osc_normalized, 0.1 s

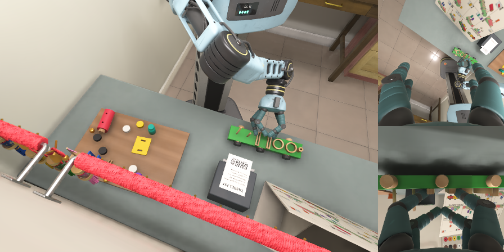R 433 -16 846, 75 -35 -56, 43 90 1, 45, tips 18 -30 131, 19 31 131, -19 7 125, -19 -7 125. L 539 208 1261, 0 0 -100, 0 -100 0, 112, tips 19 66 131, 19 -66 131, -19 -66 131, -19 66 131. Base. Camera 694 -369 1463, -49 14 -86, 23 97 3

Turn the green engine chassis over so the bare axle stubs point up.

[-0.014, 0.013, 0.015, 0.096, 0.165, 0.011, 0.46, 0.000, 0.000, 0.000, 0.000, 0.000, 0.000, 0.000, 0.000, 0.000, 0.000, 0.000, 0.000, 0.000, 0.000, 0.000, 0.000, 0.000, 0.000, -1.00, 0.000, 0.000, 0.000, 0.000, 0.000, 0.000, 0.000, 0.000, 0.000, 0.000, 0.000, 0.000, 0.000, 0.000, 0.000]
